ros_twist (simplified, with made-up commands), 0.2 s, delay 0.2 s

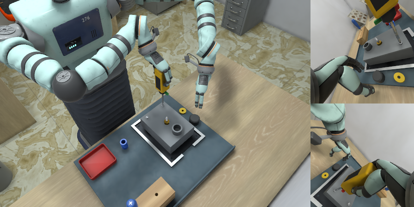R 420 122 263, 0 -1 -100, 100 1 0, 36, tips 13 14 104, 18 62 105, 4 63 105. L 516 231 138, 0 0 -100, -62 78 0, 52, tips 13 -7 104, 18 -71 105, 4 -72 105. Base. Camera 864 -262 877, -49 37 -79, 66 75 -5

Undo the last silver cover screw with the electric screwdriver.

right_twist: {linear: {x: 0.000, y: 0.000, z: 0.000}, angular: {x: 0.00, y: 0.00, z: 0.00}}
right_gripper: {position: 0.021}
right_thumb: {thumb_x: 0.000, thumb_y: 0.000, thumb_z: 0.000}
right_index: {index_x: 0.000, index_y: 0.000, index_z: 0.000}
right_middle: {middle_x: 0.000, middle_y: 0.000, middle_z: 0.000}
left_twist: {linear: {x: 0.000, y: 0.000, z: 0.000}, angular: {x: 0.00, y: 0.00, z: 0.00}}
left_gripper: {position: 0.052}
left_thumb: {thumb_x: 0.000, thumb_y: 0.000, thumb_z: 0.000}
left_index: {index_x: 0.000, index_y: 0.000, index_z: 0.000}
left_middle: {middle_x: 0.000, middle_y: 0.000, middle_z: 0.000}
cmd_vel: {linear: {x: 0.000, y: 0.000}, angular: {z: 0.00}}
